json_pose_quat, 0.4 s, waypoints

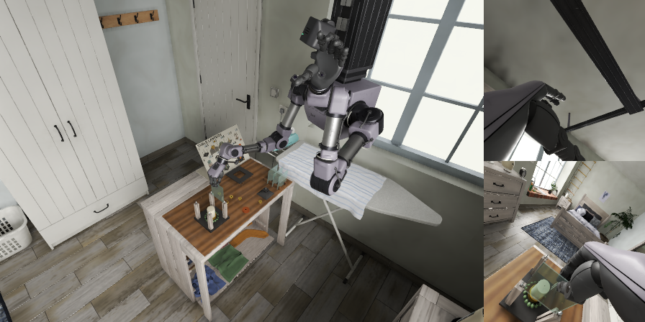R 556 -253 260, 9 4 -100, 91 39 10, 0, tips 15 40 123, 21 52 125, 5 52 124, -12 43 56, -28 40 50. L 512 331 1127, 86 44 25, 36 -18 -92, 96, tips 15 12 123, 26 -105 124, 5 -106 125, -16 -106 122, -40 -102 103. Base. Camera 967 835 1322, -37 -70 -61, -88 47 0
{"right": {"position": [0.556, -0.253, 0.260], "rotation": [0.024, 0.549, 0.835, 0.042], "gripper": 0.000, "thumb": [0.015, 0.040, 0.123], "index": [0.021, 0.052, 0.125], "middle": [0.005, 0.052, 0.124], "ring": [-0.012, 0.043, 0.056], "little": [-0.028, 0.040, 0.050]}, "left": {"position": [0.512, 0.331, 1.127], "rotation": [0.598, -0.567, 0.228, -0.518], "gripper": 0.096, "thumb": [0.015, 0.012, 0.123], "index": [0.026, -0.105, 0.124], "middle": [0.005, -0.106, 0.125], "ring": [-0.016, -0.106, 0.122], "little": [-0.040, -0.102, 0.103]}, "base": [0.000, 0.000, 0.000]}

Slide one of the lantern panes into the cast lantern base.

{"right": {"position": [0.556, -0.253, 0.200], "thumb": [0.019, 0.070, 0.108], "index": [0.019, 0.034, 0.116], "middle": [0.005, 0.037, 0.116]}}
